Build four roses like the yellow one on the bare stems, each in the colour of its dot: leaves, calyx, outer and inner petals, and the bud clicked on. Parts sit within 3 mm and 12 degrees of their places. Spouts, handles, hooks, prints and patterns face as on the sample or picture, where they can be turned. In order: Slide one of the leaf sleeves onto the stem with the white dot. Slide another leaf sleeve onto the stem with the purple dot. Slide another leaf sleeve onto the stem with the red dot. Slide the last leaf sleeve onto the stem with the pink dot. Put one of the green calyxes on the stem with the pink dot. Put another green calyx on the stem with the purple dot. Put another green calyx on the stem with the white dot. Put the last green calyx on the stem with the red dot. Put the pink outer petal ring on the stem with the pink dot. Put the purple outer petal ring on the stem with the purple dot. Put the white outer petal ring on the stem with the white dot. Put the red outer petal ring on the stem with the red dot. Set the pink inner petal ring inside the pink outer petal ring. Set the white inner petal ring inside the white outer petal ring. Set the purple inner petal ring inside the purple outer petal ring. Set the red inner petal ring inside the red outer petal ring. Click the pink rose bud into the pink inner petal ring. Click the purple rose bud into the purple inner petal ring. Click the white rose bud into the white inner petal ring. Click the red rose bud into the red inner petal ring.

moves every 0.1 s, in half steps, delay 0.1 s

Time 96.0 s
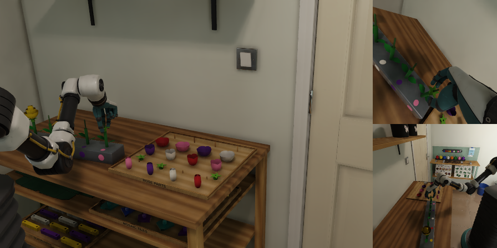C521 R413639607500600500511500599031t515524625i524569625m506569625r490541566l478540558e395626513

R507432493
R521448485500504500500l501499501
R543474475500512500500
R565498462500518500500
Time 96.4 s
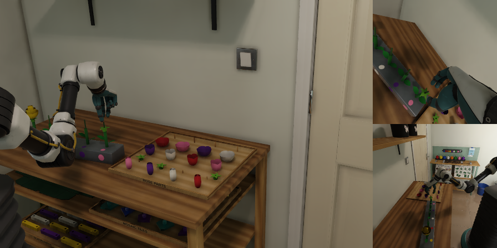C521 R415628606500600500512500599030t515524625i524569625m506569625r490540566l478539559e397622517

R583514451500524500500
R594520445500532500500
R596520445500536500500
R596522447500538500500
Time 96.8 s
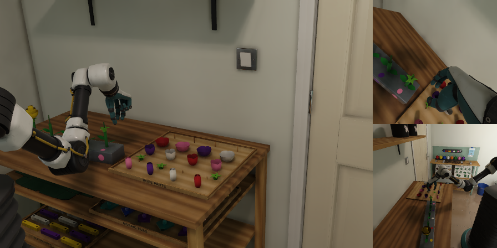C521 R431630597500600500528500596030t515524625i524569625m506569625r490540566l479539560e408626510

R592520448500540500500
R587520450500540500500
R587518450498542498500
R583518451498540498500
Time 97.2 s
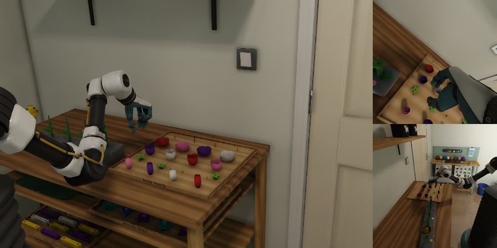C521 R450635587500600501553500585030t515524625i524569625m506569625r490540566l479539560e422628500

R583518453500540500500
R583518453500540500500
R585518451500542500500
R583518451500542498500
